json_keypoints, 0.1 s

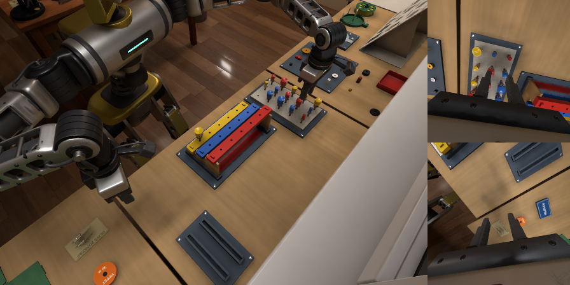R 340 -300 1023, 0 0 -100, 90 -44 0, 40. L 528 305 934, -1 0 -100, -15 -99 0, 32. Base. Camera 635 -351 1527, -34 44 -83, 81 59 -2
{"right": {"points": [340.0, -299.9, 1143.1, 312.9, -286.8, 1023.1, 366.6, -312.8, 1023.0]}, "left": {"points": [528.8, 305.1, 1053.5, 524.1, 279.7, 933.5, 531.8, 330.8, 933.6]}, "base": [0.0, 0.0, 0.000]}

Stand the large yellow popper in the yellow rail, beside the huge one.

{"right": {"points": [340.1, -300.0, 1142.7, 312.9, -286.9, 1022.8, 366.5, -312.9, 1022.6]}, "left": {"points": [553.3, 340.9, 1044.5, 549.0, 316.1, 924.3, 556.7, 367.3, 924.7]}, "base": [0.2, -0.1, 0.000]}
